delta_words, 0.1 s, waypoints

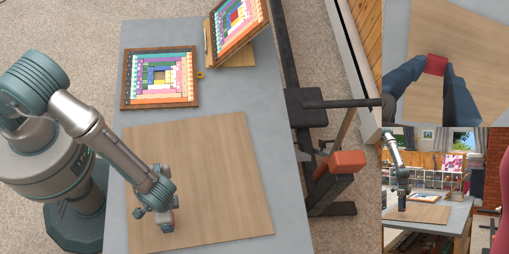R -116 1096 303, -1 100 7, -13 -7 99, 42. Base. Camera 1163, -3 88 48, 100 4 0

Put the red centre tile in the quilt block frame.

R left 10 away 100 tipaway 0 close 7 B500500500
